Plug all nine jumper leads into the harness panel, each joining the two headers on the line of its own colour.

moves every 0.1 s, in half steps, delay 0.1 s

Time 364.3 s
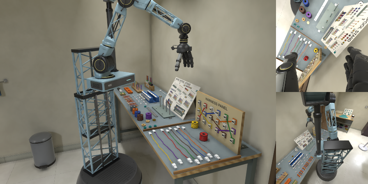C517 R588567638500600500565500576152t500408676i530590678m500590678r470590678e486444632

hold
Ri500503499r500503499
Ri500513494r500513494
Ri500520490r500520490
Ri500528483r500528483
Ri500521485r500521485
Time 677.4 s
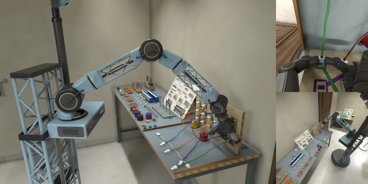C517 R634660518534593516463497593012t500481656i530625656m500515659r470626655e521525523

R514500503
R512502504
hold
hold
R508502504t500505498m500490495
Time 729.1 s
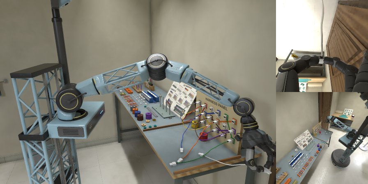C517 R636645434522589460592495539011t500480657i530626656m500514660r470626655e530547524

R526580497497494499500e517568487
R531582491497494499500
R533574479497494497500
R535562468494492496500
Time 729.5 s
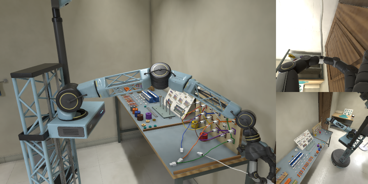C517 R642663433524588459590495543011t500480657i530626656m500514660r470626655e534564518

R537542456494494496500
R534524449496496495500
R525510452
R515504465
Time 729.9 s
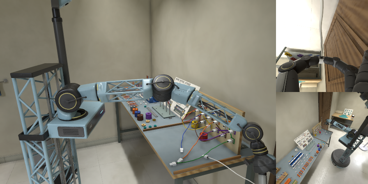C517 R649671424527586457588495546011t500480657i530626656m500514660r470626655e535576506

R506500483499500498500
hold
R500498500
hold
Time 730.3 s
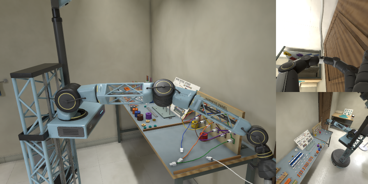C517 R651672421528586457588495546011t500480657i530626656m500514660r470626655e535577504

hold
hold
hold
hold
Re500490489
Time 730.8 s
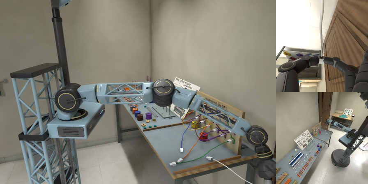C517 R651672420528586457588494546011t500480657i530626656m500514660r470626655e535577504

Re497480482
Re497474475
Re498480477
Re496480478
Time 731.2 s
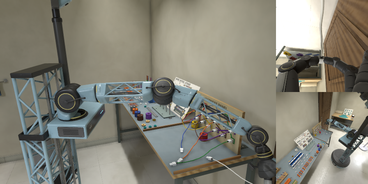C517 R650672420528586457588495546011t500480657i530626656m500514660r470626655e535574501

Re496484478
Re495482476
R500500500e495486476
Re495486476
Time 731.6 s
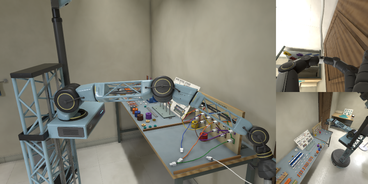C517 R651672420528586457588495546011t500480657i530626656m500514660r470626655e534570495

Re496490478
R500500500e497490474
R501500502e495490476
Re495490474
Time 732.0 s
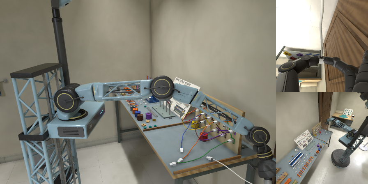C517 R651672420528586457588495546011t500480657i530626656m500514660r470626655e533567490

Re493490475
Re494492477
R497486503
R493468511503498501500
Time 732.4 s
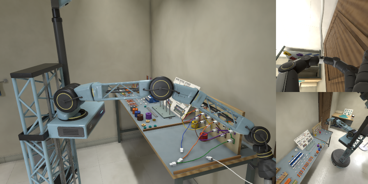C517 R651671420528586457589495546011t500480657i530626656m500514660r470626655e532565486

R489438521505498502500
R483416528505498502500
R479396536506498504500
R475388541506498504500
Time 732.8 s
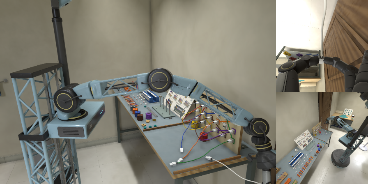C517 R648658425528587459588494548011t500480657i530626656m500514660r470626655e528548489

R471386547506498504500
R468388550505498502500
R467390555503496503500
R464394558
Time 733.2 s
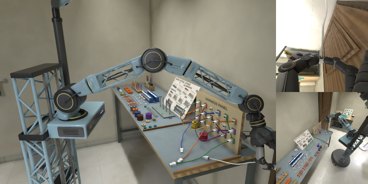C517 R642634435528589463587494549011t500480657i530626656m500514660r470626655e520525494

R462398563501498502500
R457402567501498502500
R454406571501498502500
R452412573501498502500
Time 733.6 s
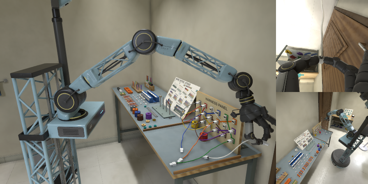C517 R633613449528589464585494552011t500480657i530626656m500514660r470626655e509505503

R452422578501498502500
R450428578501498502500
R449438574501496502500
R448444573501496502500
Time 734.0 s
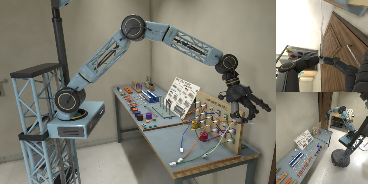C517 R624599463529589464584494553011t500480657i530626656m500514660r470626655e499494510

R446446567501494502500
R444446561501492502500
R438444551499492503500
R434444546501490502500
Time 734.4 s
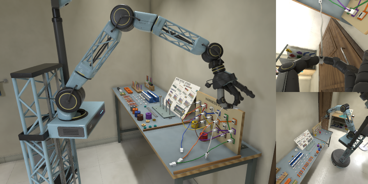C517 R611585478531589466581494558011t500480657i530626656m500514660r470626655e482479517

R429446545501486502500
R424450547501482502500
R418454556501478502500
R412458562501474502500
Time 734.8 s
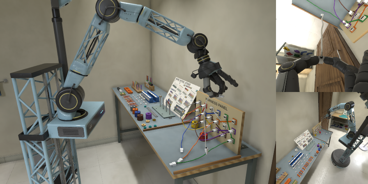C517 R596575489535589470574494567011t500480657i530626656m500514660r470626655e463468517

R406462569501470502500
R404466570501468502500
R406478569501462502500
R407490566501458502500
